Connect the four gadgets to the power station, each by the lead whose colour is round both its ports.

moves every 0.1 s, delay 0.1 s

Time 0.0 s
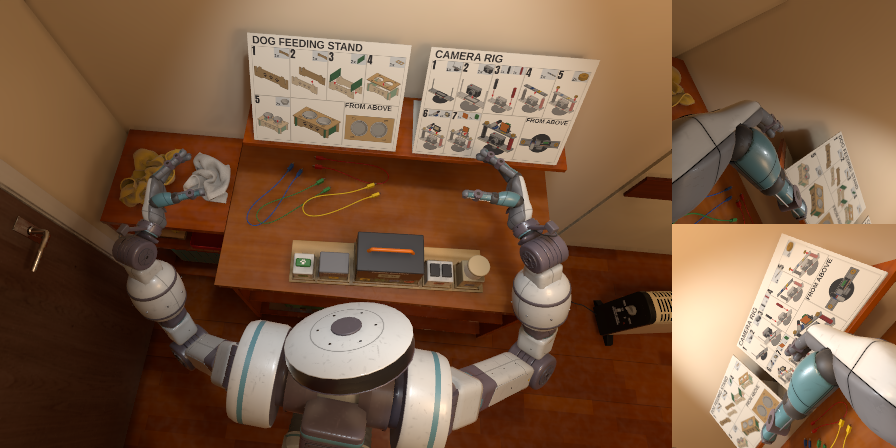C568 R587747386412494546545514588119t521486652i530630654m506630655e643843276 L397761397586482547545486412119t521513652i530370654m506370654e379869294

hold
R503502499499500497500
R507506497498501492500
R513510495497502487500
R518513493496503482500
R521515492494504479500
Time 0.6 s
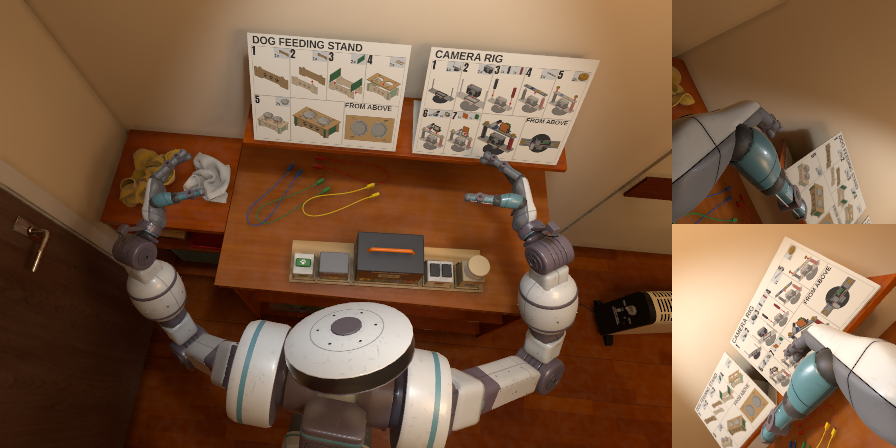C568 R591750385412506548548511587119t521486652i530630654m506630655e646839273 L397761397586482547545486412119t521513652i530370654m506370654e379869294

R522516492493505478500
R521517492493505478500
R520517492492506477500
R520517492492506477500
R520517492491506478500
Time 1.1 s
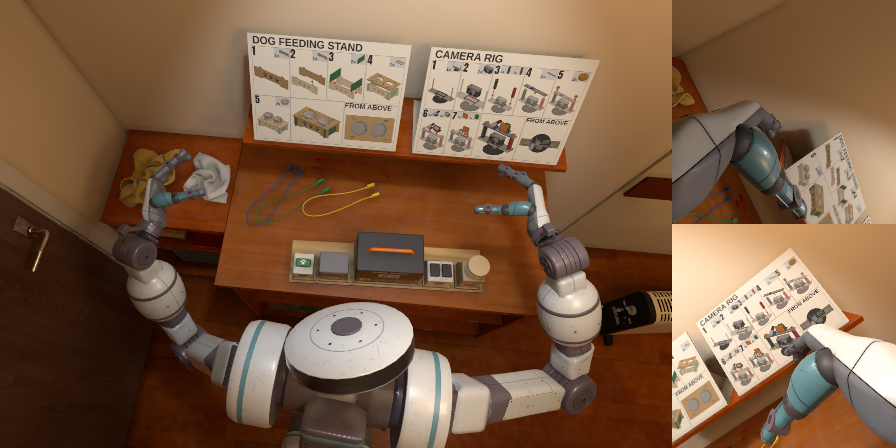C568 R603761380429548552559500581119t521486652i530630654m506630655e659820257 L397761397586482547545486412119t521513652i530370654m506370654e379869294

R519517493491507479500
R519517493490508479500e514460484
R518517493490508479500e513458484
R518517494490508479500e512454484
R516515494491507482500e510456485
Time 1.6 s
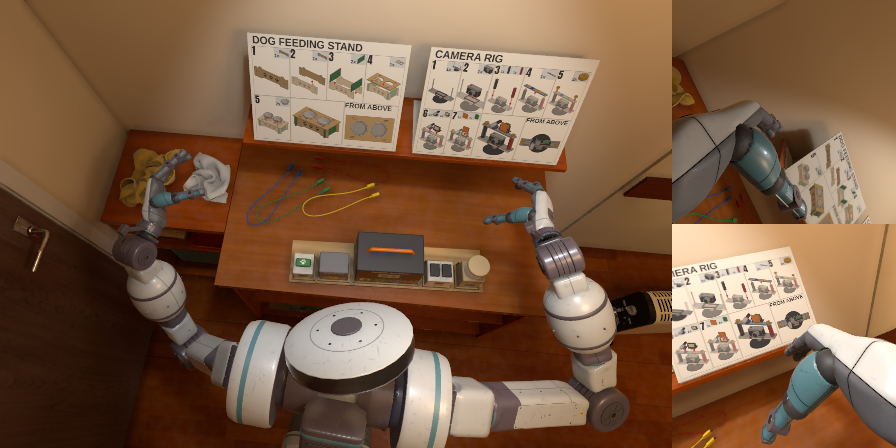C568 R614772377458577548567490574119t521486652i530630654m506630655e666800248 L397761397586482547546486412119t521513652i530370654m506370654e379869294

R513513495492506485500e507462490
R508509497495504491500
R504503499497502496500
hold
hold
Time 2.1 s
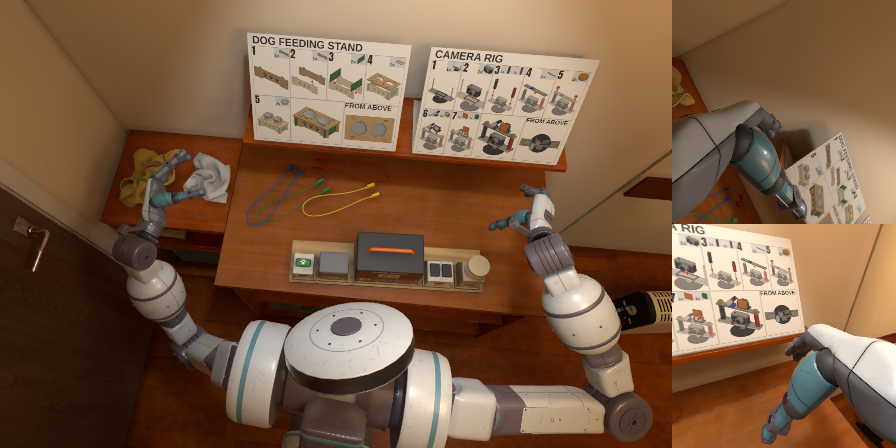C568 R618776375473586544570486570119t521486652i530630654m506630655e668789245 L397761397586482547546486412119t521513652i530370654m506370654e379869294

hold
R500500500
B500498501
B499495502
B499492503
B498489503
B497485504
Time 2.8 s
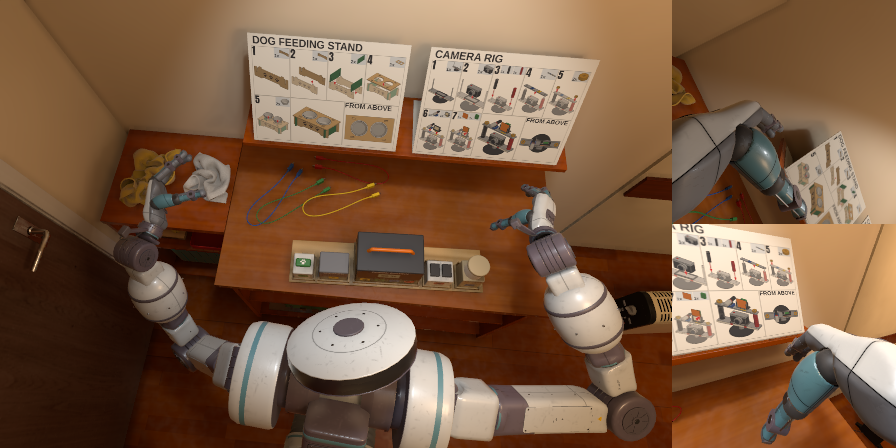C568 R620776375472586543569486571119t521486652i530630654m506630655e670789246 L398761395586482548546486412119t521513652i530370654m506370654e381869292

B497482506
B497479507
B496476508
B495473509
B495471510
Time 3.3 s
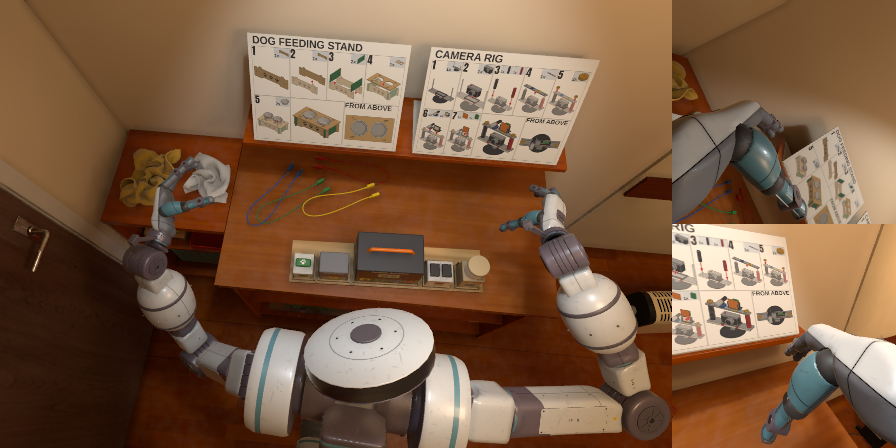C568 R626776374472586543568487572119t521486652i530630654m506630655e678789246 L404761390585482550548486413119t521513652i530370654m506370654e388869287

B495469511
B495467511
B495465512
B494463512
B494461513
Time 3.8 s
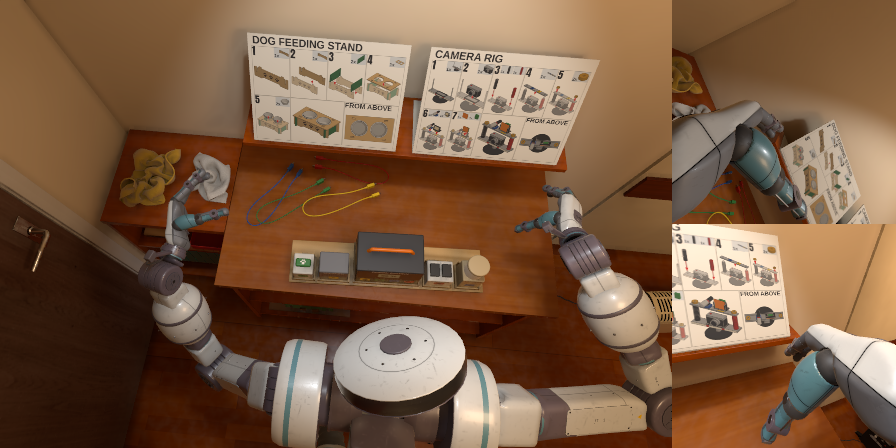C568 R636776374470586541565486575119t521486652i530630654m506630655e693789248 L414761381583482553551486415119t521513652i530370654m506370654e401869278

B493459513
B493458514
B493458514
B494458514
B494458514
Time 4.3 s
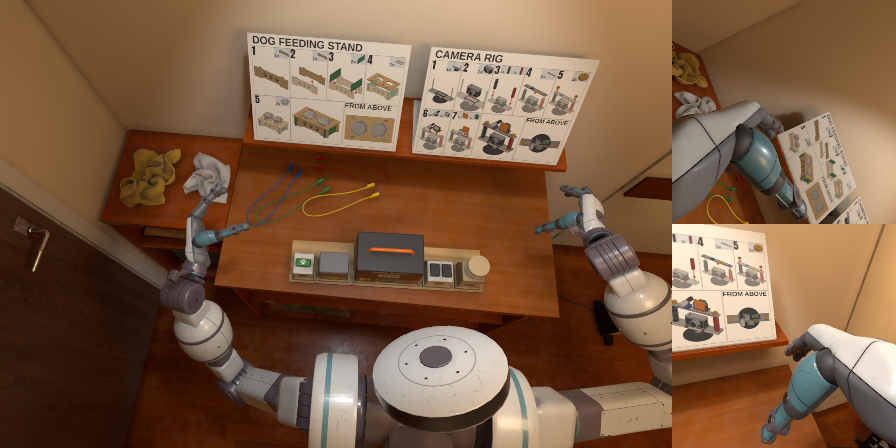C568 R650776373468586540561487578119t521486652i530630654m506630655e712789250 L427761369580482557555486418119t521513652i530370654m506370654e419869267

B493458515
B493458515
B493458514
B494459513
B494460513
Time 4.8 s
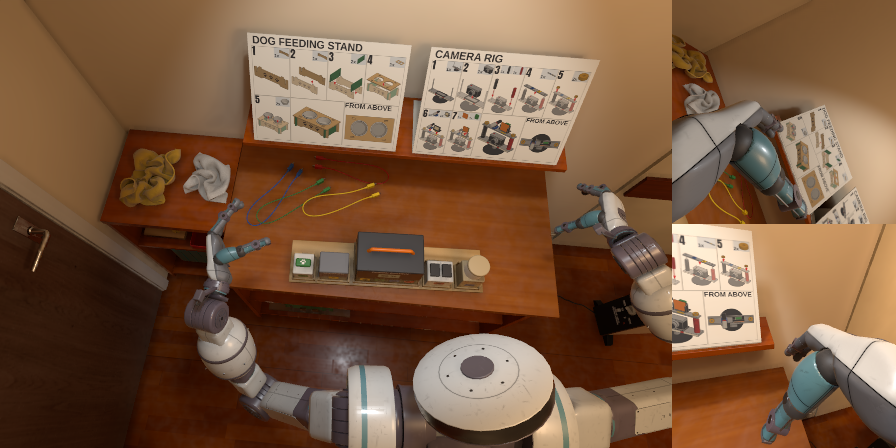C568 R663776374466586538557486581119t521486652i530630654m506630655e731789254 L441761359577482561559486421119t521513652i530370654m506370654e438869256

B494462513
B494463512
B494465512
B495467511
B495469510
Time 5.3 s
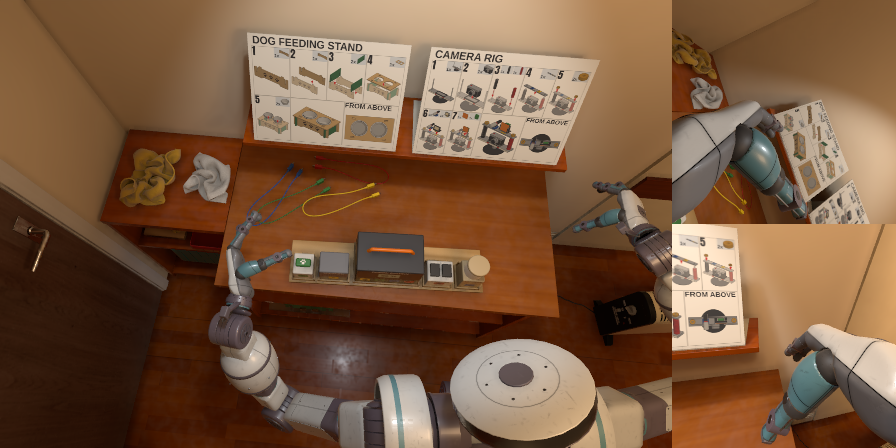C568 R675776375464586537553487583119t521486652i530630654m506630655e748789258 L453761350575482564563486423119t521513652i530370654m506370654e455869247

B496472509
B496475509
B496477508
B496480507
B497483505
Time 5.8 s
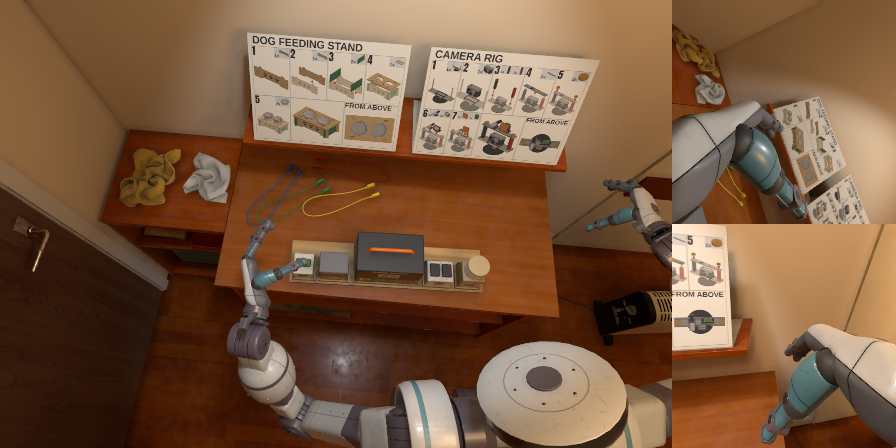C568 R683776376463586536551487585119t521486652i530630654m506630655e761789262 L462761345572482567565486425119t521513652i530370654m506370654e468869241

B498487504
B499490503
B499493503
hold
hold
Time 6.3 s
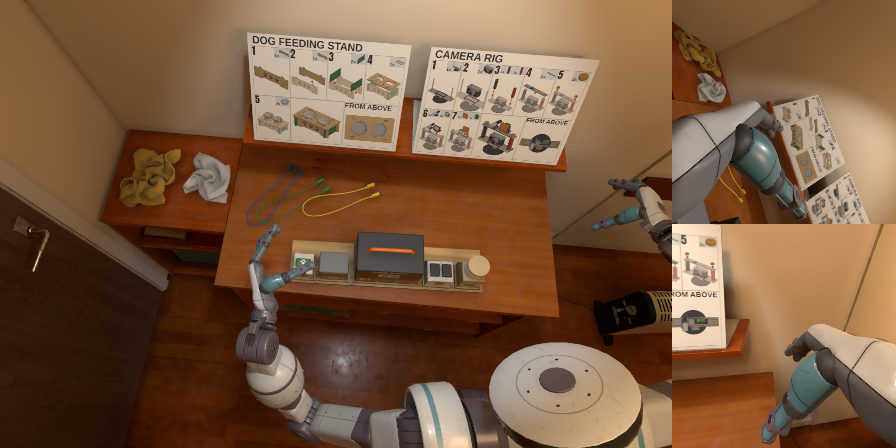C568 R686776377463586535550487586119t521486652i530630654m506630655e766789264 L466761342572482568566486426119t521513652i530370654m506370654e474869239

hold
hold
hold
hold
hold
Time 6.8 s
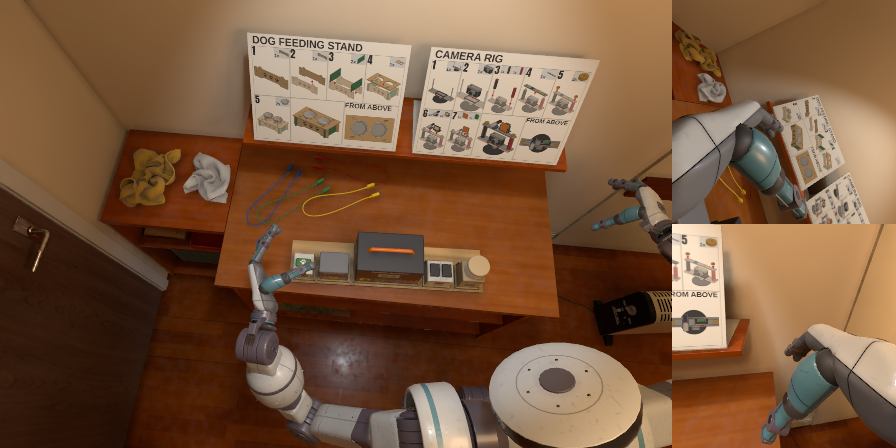C568 R686776377463586535550487586119t521486652i530630654m506630655e767789264 L466761342572482568566486426119t521513652i530370654m506370654e474869238

Ri498500500m500490500
Ri496500500m500463493
Ri493500499m501436468
Ri494500499m502440450
Rm503466450
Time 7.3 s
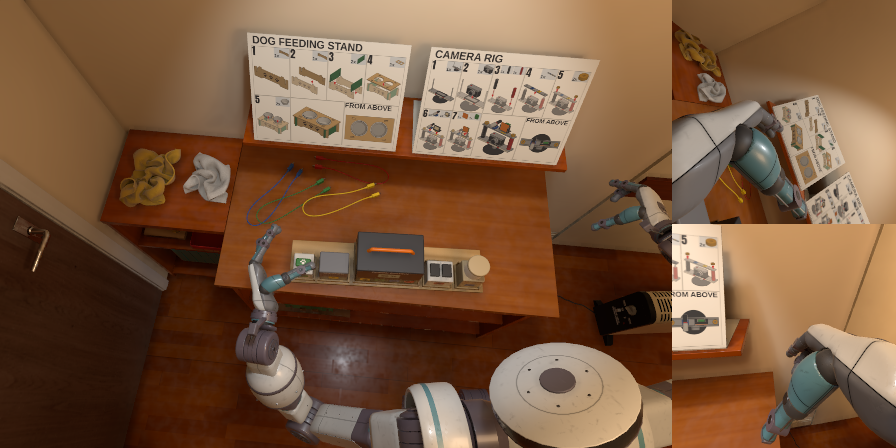C568 R686776377463586535550487586095t521486652i524629653m506575634e767789264 L466761342572482568566486426119t521513652i530370654m506370654e475869238

hold
hold
Rm500500496
hold
hold
Li498500500m500515500
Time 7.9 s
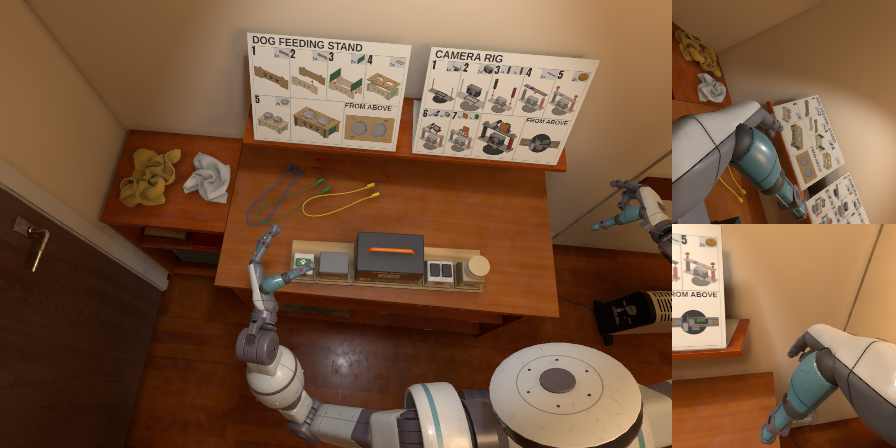C568 R686776377463586535550487586085t521486652i522629653m508555593e767789264 L466761342572482568566486426119t521513652i530370654m506370654e475869238

Li495500500m500548488
Li493500499m502568459
Li494500499m503554442
Lm503525455
hold
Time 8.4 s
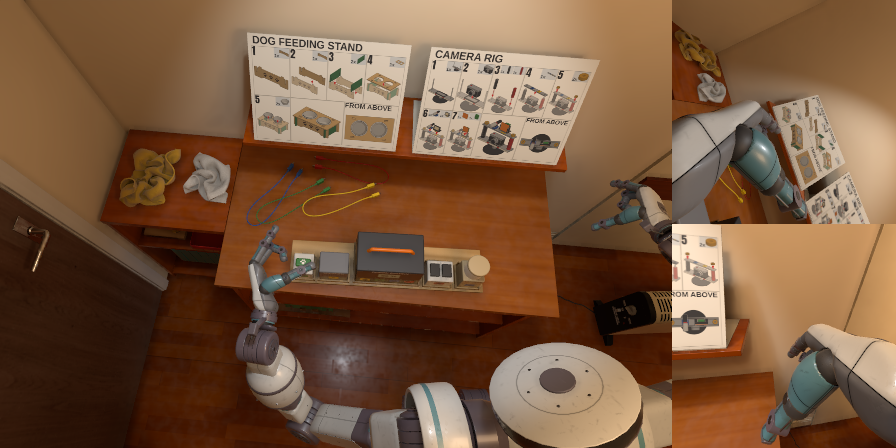C568 R686776377463586535550487586086t521486652i522629653m508555593e767789264 L466761342572482568566486426086t521514652i522371653m508443605e475869238

Lm500501494
hold
hold
hold
R491504504500498500500t500503501i499490502 L501501502500501502500t500497501i500510502
R482509508500496501500t500506501i499486502 L501503503501503504500t500494501i500514502
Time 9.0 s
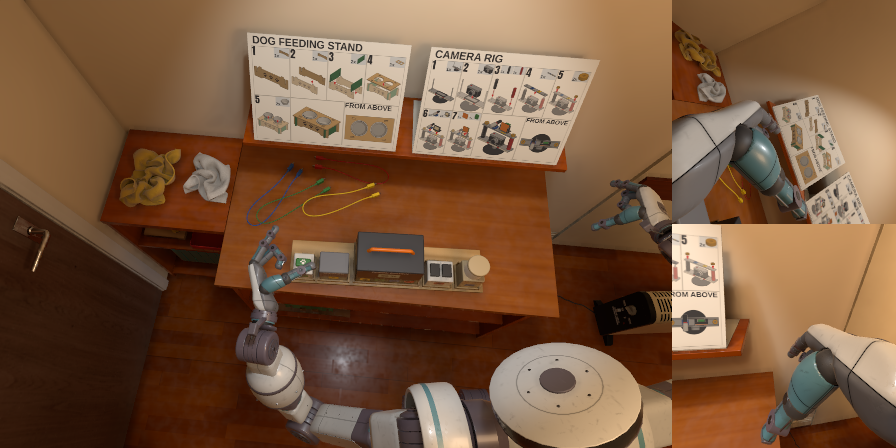C568 R685776377462586535549487586084t521487652i522627653m508555593e766789265 L467761342572483567566487426083t521513652i522373653m508446593e474869238

R471515512500495501500t500509501i500485501 L501505505501504506500t500491501i500515501
R464519514499493502500t500510500i500488500 L501506507501505508500t500490500i500511500
R459521514499492502500t500510500i500490500 L503506508502505510500t500490500i500510500
R458522512499492502500t500510500i500490500 L503507509502506511500t500490500i500510500
R457522508500492502500t500511500i500490500 L504508509502506511500t500489500i500511500
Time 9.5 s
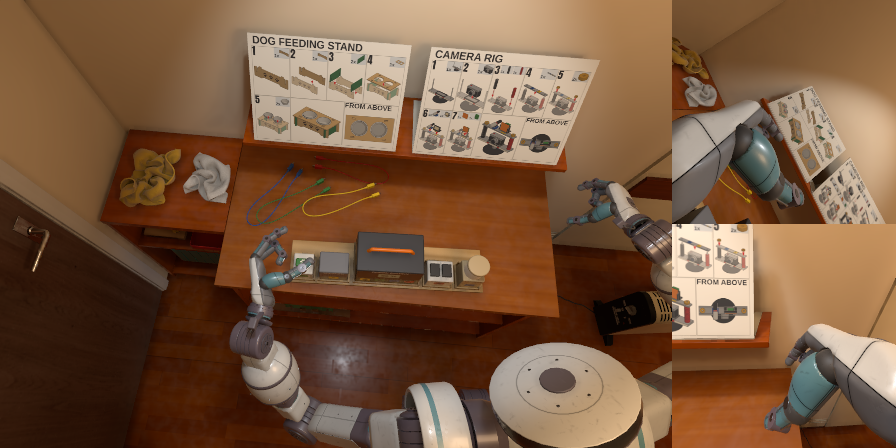C568 R669784383457585530540489591060t522501653i521607654m508555593e761800278 L468764345579491561561497421060t522499653i522393654m508446593e473868239

R457523505500492502500t500511500i500489500 L503508508503506511500t500489500i500511500
R457524504500492502500t500511500i501489500 L503508508503506511500t500489500i500511500
R457524504500492502500t500511500i501489500 L504508509503506511500t500489500i501511500
R456523504499492502500t500511500i501489500 L504508509504506511500t500489500i501511500
R456523504499492502500t500510500i501489500 L504508509504505511500t500490500i501506500
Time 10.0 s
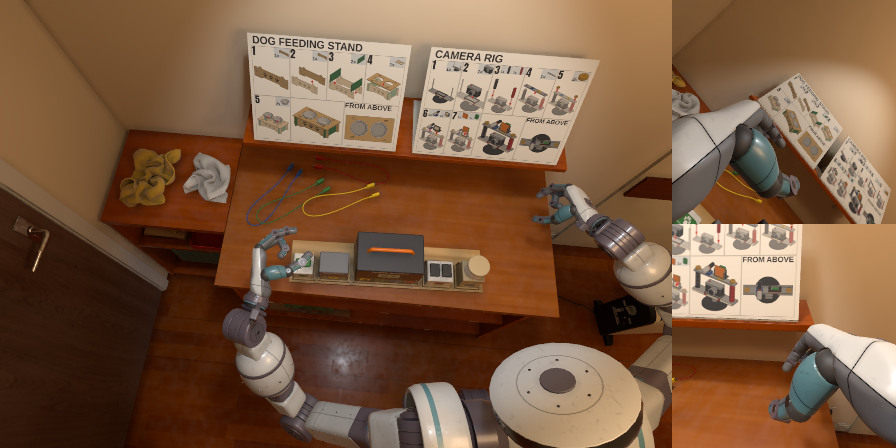C568 R647796385451584523527490596034t522518653i522590654m508555593e750814291 L470768349585504552551512415034t522482653i522410654m508446593e470866241

R457523505499491502500t500510500i500496500 L504508509504505511500t500490500i500504500
R457524504499491502500t500510500i500496500 L504508509504505511500t500490500i500503500e499498510
R457524504499492502500t500510500 L505508509505505511500t500498500i500504500
R456524504499492502500t500507498i501489498m500500499 L504507509505504511500t501485497i502518496m500500497
R456523505499492502500t500499500i500499500m501500500 L504508508505504510500t500499500i500501500m500500499
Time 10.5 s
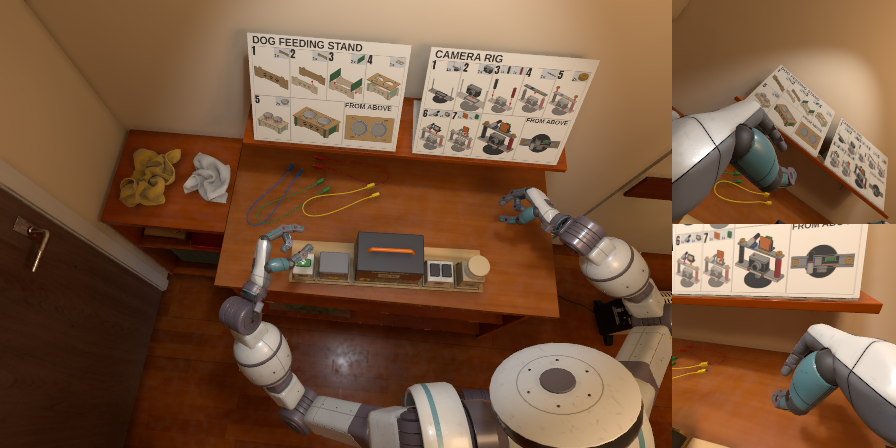C568 R625808387445583513513493599015t522533653i523581655m508555593e737826302 L473773353587517545540529413018t522470653i523418654m509446593e470865245

R456523504499492502500t500500501m500500501e474518516 L505508508506504510500i500497500m500500501
R457523504499492502500t500505499i500496499m500499500 L505509508506503510500t499503501i498491502
R457524504499492501500t502522494i504479493m500500497 L505508509506503510500i499496501m500500501
R457523504499492502500t500501500i500502501m500499500 L505508508506503509500
R456523504499492502500m500500501 L504508508507503509500
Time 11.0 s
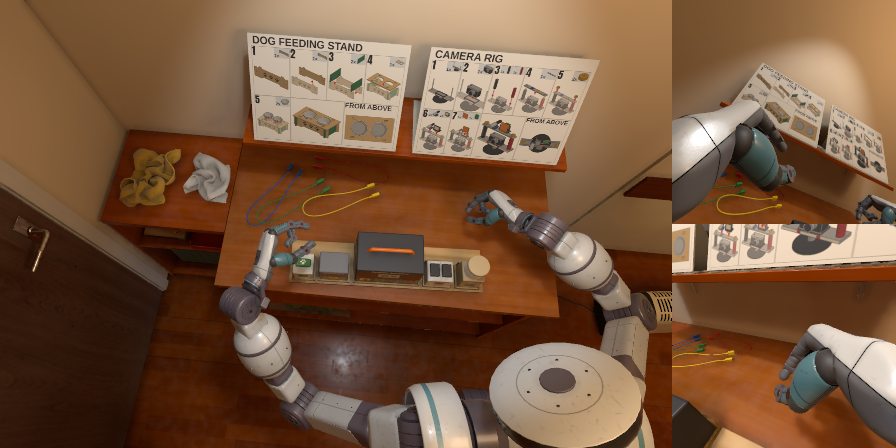C568 R602820389442582503499495600000t523546650i526566651m509554591e723835311 L475777357586528542528544414015t521467653i523418655m509446593e470864249

R456523505499492502500 L504509508507503509500
R456523506499492501500 L505508508507502509500
R457522510499492501500e470510513 L505508508507502508500
R459520516499493502500e470506514 L505509508507502508500
R463517526499493502500 L505509508508502507500
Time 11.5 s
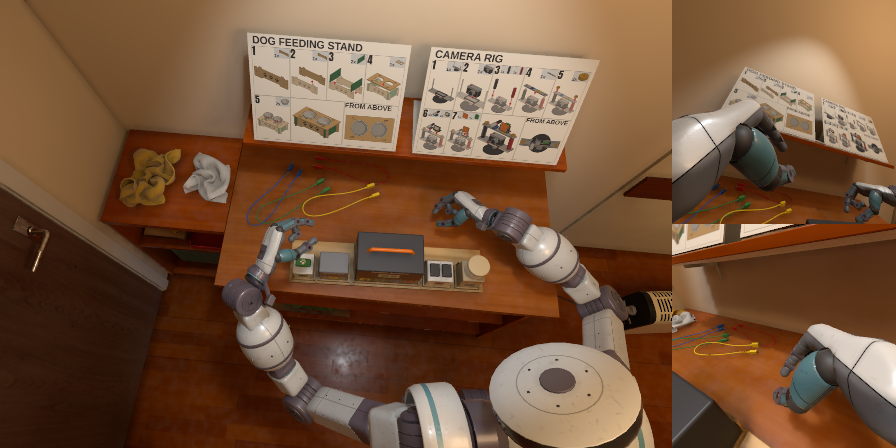C568 R580831392441580493484497599011t522536653i524580655m509554593e707843318 L478782361583536543516557420015t521467653i523418655m509446593e472865253

R467514534499494501500 L505509508508502507500
R472511540499495501500 L505509508508502507500
R474510542499495501500 L504509508508501507500
R475508544500495501500 L504509507508501506500
R475507544500496501500 L505508507508501506500
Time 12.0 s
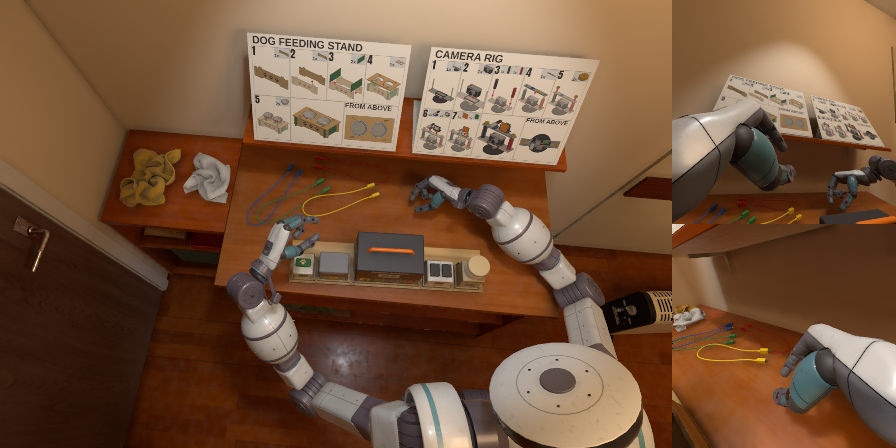C568 R566838409441579484474500597011t522536653i524580655m509554593e691841328 L480787366580539546506570429015t521467653i523418655m509446593e477868257

R501502502500500500500 L499498498498500498500
hold
L497495497496499498500
hold
hold
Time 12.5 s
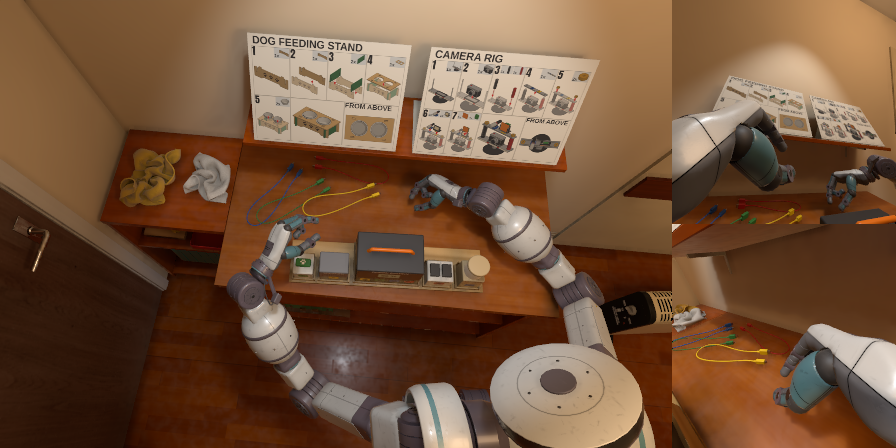C568 R566838409441579484474500597011t522536653i524580655m509554593e690841328 L480786365580540546507569428015t521467653i523418655m509446593e477868257

Re503496502
Re507492503
Re509488504
R501500500e508489504
hold
